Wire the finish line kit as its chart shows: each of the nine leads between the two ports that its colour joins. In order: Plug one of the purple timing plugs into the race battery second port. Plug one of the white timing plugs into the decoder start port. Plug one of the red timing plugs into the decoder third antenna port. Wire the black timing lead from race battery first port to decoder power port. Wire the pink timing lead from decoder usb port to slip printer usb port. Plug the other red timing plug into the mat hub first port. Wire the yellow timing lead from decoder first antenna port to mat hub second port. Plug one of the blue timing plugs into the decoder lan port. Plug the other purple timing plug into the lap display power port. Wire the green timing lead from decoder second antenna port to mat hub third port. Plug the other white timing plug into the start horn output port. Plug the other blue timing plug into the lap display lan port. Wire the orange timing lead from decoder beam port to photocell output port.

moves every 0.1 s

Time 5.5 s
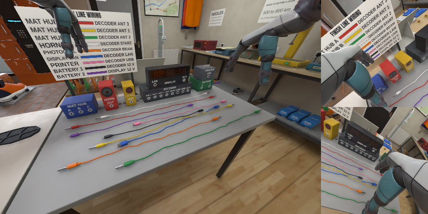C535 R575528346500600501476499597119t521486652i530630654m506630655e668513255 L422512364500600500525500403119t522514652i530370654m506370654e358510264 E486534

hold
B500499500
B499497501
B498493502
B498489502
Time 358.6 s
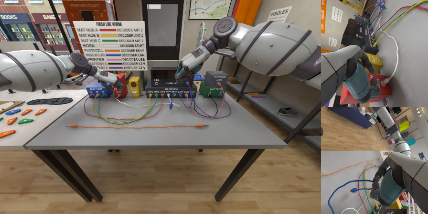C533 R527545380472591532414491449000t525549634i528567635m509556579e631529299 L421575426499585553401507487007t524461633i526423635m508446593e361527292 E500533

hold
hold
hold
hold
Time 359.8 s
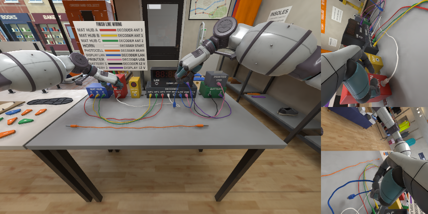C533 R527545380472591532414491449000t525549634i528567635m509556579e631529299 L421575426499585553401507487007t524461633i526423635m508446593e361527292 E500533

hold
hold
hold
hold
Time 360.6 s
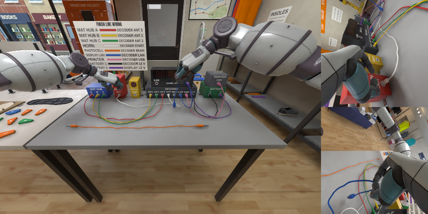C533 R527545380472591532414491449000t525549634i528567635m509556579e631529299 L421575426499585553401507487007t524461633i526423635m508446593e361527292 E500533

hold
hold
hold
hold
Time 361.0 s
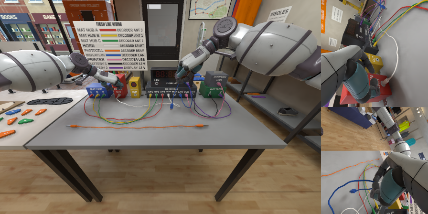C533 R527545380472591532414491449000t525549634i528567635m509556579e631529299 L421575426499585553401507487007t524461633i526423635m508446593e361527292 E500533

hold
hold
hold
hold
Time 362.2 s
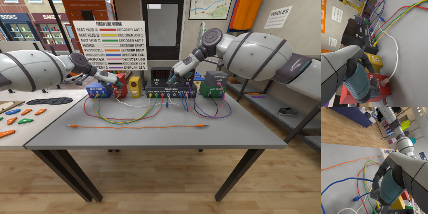C533 R519555385472591532414491449000t525549634i528567635m509556579e625531304 L421575426499585553401507487007t524461633i526423635m508446593e361527292 E500533

R491514478t500505497
R492513476
R492514476i500496498
R493514476t500506497e511504491
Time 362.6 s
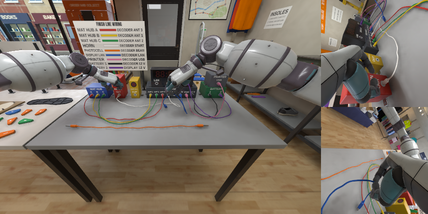C533 R515560375472591532414492450000t524549634i528567635m509556579e629535301 L421575426499585553401507487007t524461633i526423635m508446593e361527292 E500533

R493515476i501496498e511504491
R495516478e511505491
R495519480
R496521482
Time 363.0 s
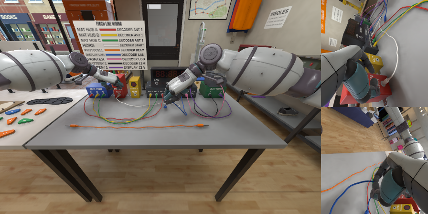C533 R513567366472590532414492450000t524549634i528567636m509556579e634536297 L421574426499585553401507487007t524461633i526423635m508446593e361527291 E500533

R497523483
R498524485
R499525487e507508493
R500526488e507508493
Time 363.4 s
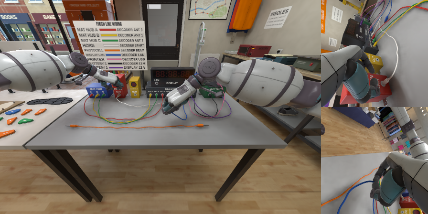C533 R512578360472591532414492450000t524549634i528567635m509556579e637541294 L421575426499585553401507487007t524461633i526423635m508446593e360527291 E500533

R500526489e504509495
R499528490e503512496
R500526492e504511495
R501524492e503511496
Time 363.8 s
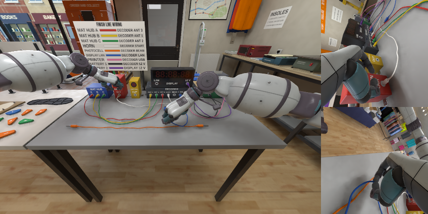C533 R512590356472591532414492450000t524549634i528567635m509556579e639546292 L421575426499585553401507487007t524461633i526423635m508446593e361527292 E500533

R500518494t500505497e504507496
R500510497t500502498i500499499m500499503
Rt500495499i499505499m500500507
R500500500t500491500i499509500m500499512
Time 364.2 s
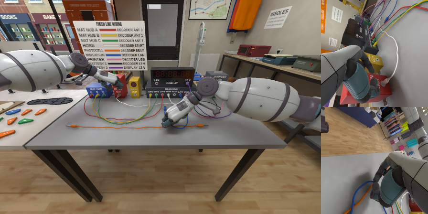C533 R512593355472591532414491450000t524547633i527570635m509555584e639547291 L421575426499585553401507487007t524461633i526423635m508446593e361527292 E500533

Rt500491500i499509500m500499510
Rm500500507
Rt500498500
hold
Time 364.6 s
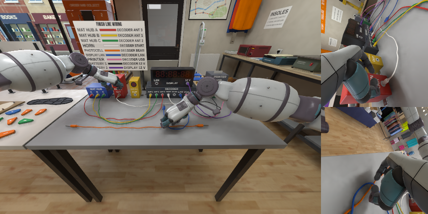C533 R512593355472591532414491449006t524539633i527577635m509555593e639547291 L421575426499585553401507487007t524461633i526423635m508446593e361527292 E500533

Rt500499500
R500494500t500498500i500501500
R500488501
R500484506t500499500
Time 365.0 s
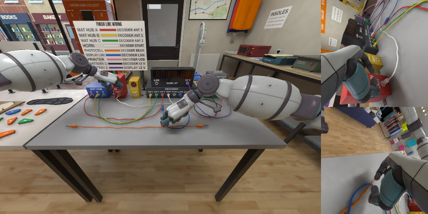C533 R512590355472591532414491449008t524538633i527578635m509555593e639547291 L421575426499585553401507487007t524461633i526423635m508446593e361527292 E500533

R500483512500502500500
R500484516499509500500
R500486517499515500500e502485499
R501489518499518500500e501483499
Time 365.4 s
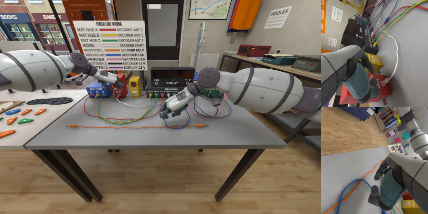C533 R512584362477591535408491463008t524538633i527578635m509555593e638543292 L421575426499585553401507487007t524461633i526423635m508446593e361527291 E500533

R502490520499519500500e501485499
R502493522499519500500e500486500
R502495525500518500500
R502497528500518500500
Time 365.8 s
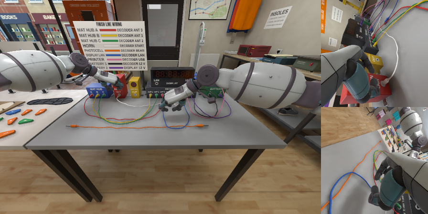C533 R513581372487592538401491489008t524538633i527578635m509555593e638537293 L421575426499585553401507487007t524461633i526423635m508446593e361527292 E500533

R502499530499519500500
R503500532500519499500e492486507
R503502534500519499500e488486510
R504504536500519500500e488490510
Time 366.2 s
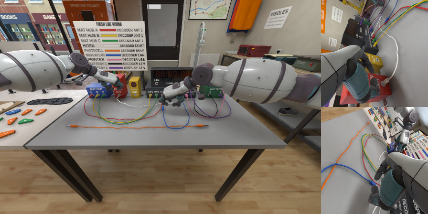C533 R515581386498593538402491516009t524538633i527578635m509555593e634532297 L421575426499585553401507487007t524461633i526423635m508446593e361527292 E500533

R504505536500517500500e487495511
R504505531500511499500e488497510
R503504523501505500500e490499508
R502503512e495501504
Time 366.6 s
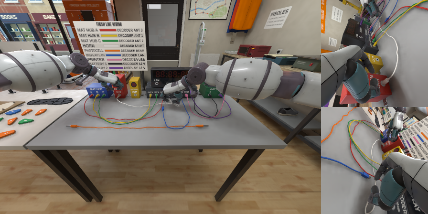C533 R517584397503593537405491530009t524538633i527578635m509555593e629531301 L421576426499585553401507487007t524461633i526423635m508446593e361527292 E500533

R501501504
hold
hold
R491504499502497499500t500499500i499502500
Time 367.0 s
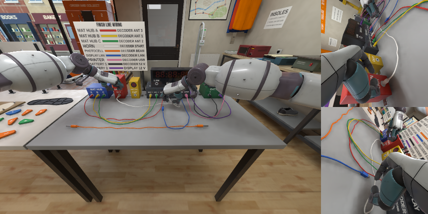C533 R516584398503592538405491529009t524538633i527578635m509555593e628531301 L421576426499585553401507487007t524461633i526423635m508446593e361527292 E500533

R482509498504494498500t500496500i499504500
R476518497507490498500
R478523497509488498500
R485524498507491499500e496513504
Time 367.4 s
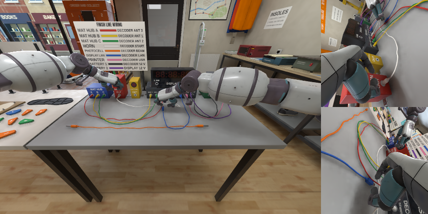C533 R507591397500588547401492515014t524534633i526582635m509555593e625536304 L421576426499585553401507487007t524461633i526423635m508446593e361527292 E500533

R493521499503495500500e498509502
R501512499501498500500
R505504499
R507499499500501500500
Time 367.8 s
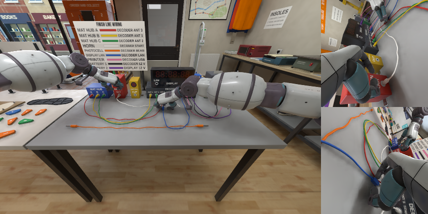C533 R507595397499587549401492512014t524534633i526582635m509555593e625538304 L421575426499585553401507487007t524461633i526423635m508446593e361527292 E500533

R507498499500502500500
R508497499500502500500
R508498499500502500500
R507499500500502500500
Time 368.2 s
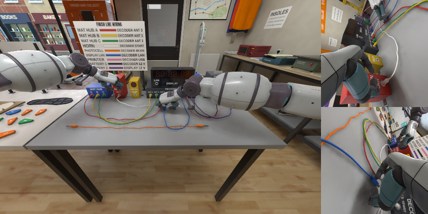C533 R511594397500587549401492515014t524534633i526582635m509555593e627538303 L421575426499585553401507487007t524461633i526423635m508446593e361527292 E500533

R505502500500502500500
R502505500500502500500
R501507500t500502500i500498500
R500506500
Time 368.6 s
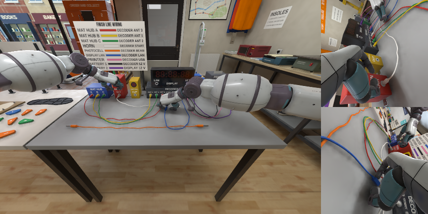C533 R512596397501587549402492517013t524535633i526582635m509555593e628538302 L421575426499585553401507487007t524461633i526423635m508446593e361527292 E500533

R501505500t501506498i501495498m500499497
R500504500t501510496i502491496m500499496
R500504500t502512495i502489495m500499496
Rt501508497i501493497m500500496
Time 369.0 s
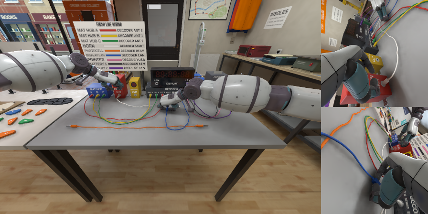C533 R512598397501587549402492517000t524543630i527574632m509554589e628539302 L421575426499585553401507487007t524461633i526423635m508446593e361527292 E500533

Rt500493504i499506504m500501504
Rt500496502i499500502m500500503
Rt501503500i501493499m500500499
Rt501511496i502487495
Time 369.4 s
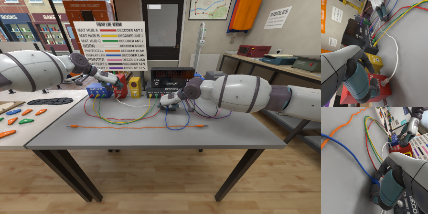C533 R512597397501587549402492517000t524542631i527572633m509554589e628539302 L421575426499585553401507487007t524461633i526423635m508446593e361527292 E500533

Rt502511496m500500496
Rt502511496i502489496m500500496
Rm500500496
Rt502512496m500500496
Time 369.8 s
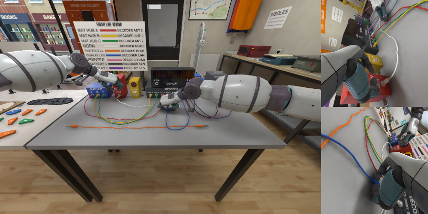C533 R512597397501587549402491517000t524543632i527571634m509554584e628539302 L421575426499585553401507487007t524461633i526423635m508446593e361527292 E500533

Ri502488495m500500496
hold
R501501501t502512495m500501497 L499500496
R501497501 L495499488
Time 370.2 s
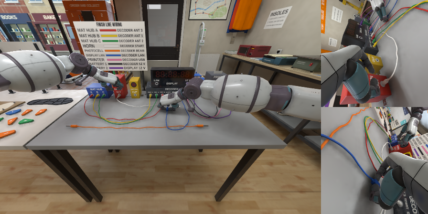C533 R512597396501587549402491517000t524543632i527571635m509555580e628539302 L421575424499585553401507487007t524461633i526423635m508446593e360527291 E500533

R501489501e500492500 L491497479500497500500
R500479500e501487499 L488495473499494500500
R498474498500500496500t502509496i502492495m500501499 L488494469499490499500
R497474498499499490500t502505498i501495498 L487494469499486498500e478487467
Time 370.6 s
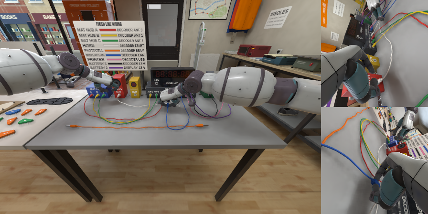C533 R512588396504587549402495517000t523543632i527571635m509556579e628534302 L416573413494585552403508476007t524461633i526423635m508446593e352524281 E500533

R496478498498499485500t502506498i501495497 L487497470499484498500e480485467
R496480499498499482500t502507497i501493496 L486498471498484498500
R497482498498499481500t501509497i501492496 L486498471498484498500
R497483497499500480500t502510496i502491495 L485497472498483498500e483504470
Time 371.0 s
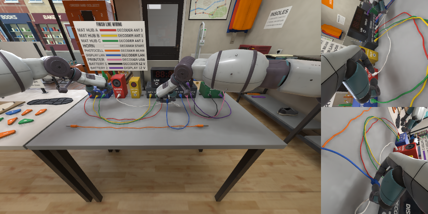C533 R511580395525585547403520515001t524543633i527571635m509556579e619523307 L410572400485587547412510454007t524461633i526423635m508446593e344520267 E500533

R495483497499500480500t502511495i502489494 L485497472499483499500e484507471
R493485498498499480500t502513494i502488493 L484499472499484499500e485510472
R491485501498499480500 L483498473499484498500e487510474
R489488502498500480500 L482500473498483498500e488511475
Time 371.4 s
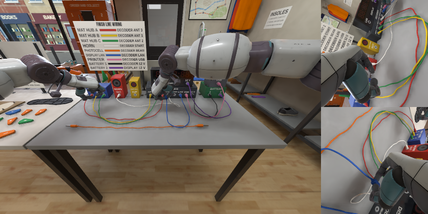C533 R509574395547575546412547513000t523543633i527571635m509556579e605511313 L402571388476588541426511434007t524461633i526423635m508446593e337524255 E500533

R484488505499500480500 L482500474498483498500e490506476
R481488508499499480500 L482500475498483499500e491507478
R477490510498499480500 L483501475499483499500e492514481
R474491513498499480500 L484503476499484499500
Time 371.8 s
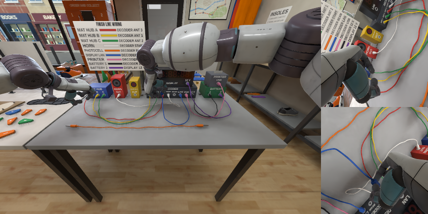C533 R502568398565561545429569510000t523543633i527571635m509556579e583503318 L395572377469589533445511417007t524461633i526423635m508446593e333528245 E500533

R470493516499499480500e429489510 L484504477498484499500
R468493518499499480500 L484505479498483499500
R469494519499499480500 L486507479499483498500
R471498520499499480500 L486509479499483498500
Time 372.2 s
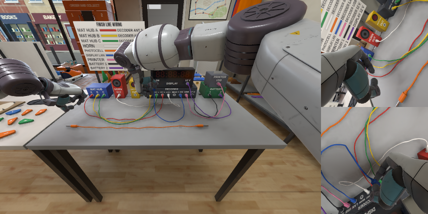C533 R491565406579541544451587507000t523543633i527571635m509556579e554501322 L388575368465591523467511406007t524461633i526423635m508446593e331531239 E500533

R474500522500499480500e431525503 L487509481498484499500
R478502523500499480500e436537502 L488511482498484499500
R483506524500498480500e439544500 L489513483498483499500e499503497
R487508524500498480500e439547496 L490513484498483499500e500502497
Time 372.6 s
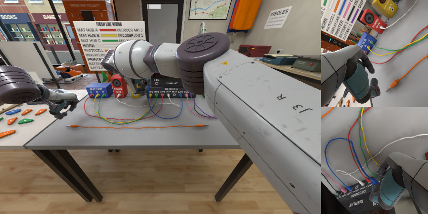C533 R483565415587519545476597505000t523543633i527571635m509556579e527514323 L383579359463592512491509401007t524461633i526423635m508446593e330533235 E500533

R490509523500498482500e443544491 L491513485499487499500
R493508521500499487500e450539487 L492512487
R497506514500499492500e464529490 L494509491
R499504507 L498504495
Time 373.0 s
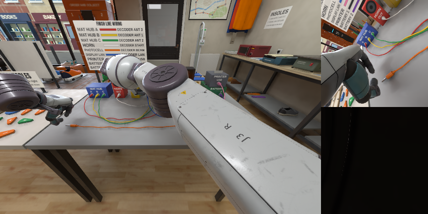C533 R481567423589506545491600503000t523543633i527571635m509556579e506531319 L380584354463593509499509400007t524461633i526423635m508446593e330535232 E500533

L501500499
Rt503511495i502489494
R500501500t502507497i501493496
Rt502505498i501495497
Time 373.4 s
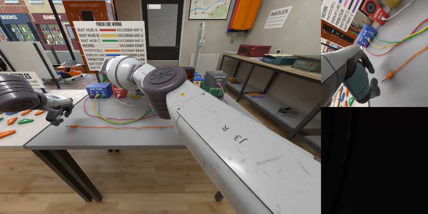C533 R481567423589505546492600504001t524543633i527571635m509556579e505531318 L380584354463592508499509400007t524461633i526423635m508446593e329535232 E500533

hold
hold
hold
R501500500 L501500500
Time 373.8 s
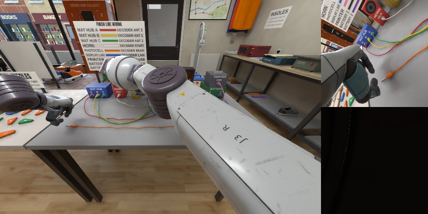C533 R481567423589505546492600504001t524543633i527571635m509556579e505531319 L380584354463592508499509400007t524461633i526423635m508446593e329535232 E500533

R502500498 L502500499 B502502500
R504500497 L504500497 B503504500
R506501496 L506501495 B505506500
R507501494 L507501494 B506508500
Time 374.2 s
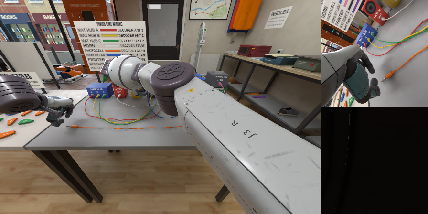C533 R483567421589505546492600504001t524543633i527571635m509556579e510530320 L382584353463592509499509400007t524461633i526423635m508446593e330535232 E500533

R509500493 L509500493 B508509500
R511500492t501506498i501493497 L510500491 B509510500
R512501491t501508497i501492496 L511500491 B509511500
R513500491t502509496i502491495 L512500491 B510512500
